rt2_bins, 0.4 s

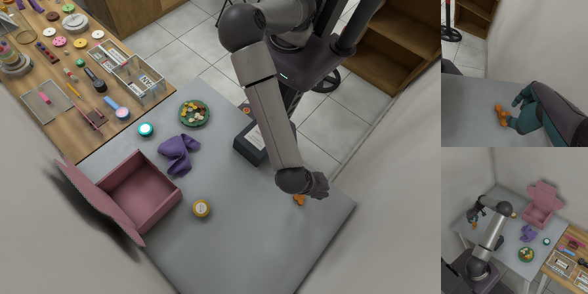R 351 389 70, 0 0 -100, -86 50 0, 10, tips 15 29 124, 15 65 125, 7 43 74, -10 40 66, -21 39 59. Base. Camera 723 353 823, -32 -30 -90, -74 67 4

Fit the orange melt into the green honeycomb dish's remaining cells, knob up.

0 128 126 128 128 128 128 227 128 128 128 128 128 128 128 128 128 128 128 128 128 128 128 128 128 128
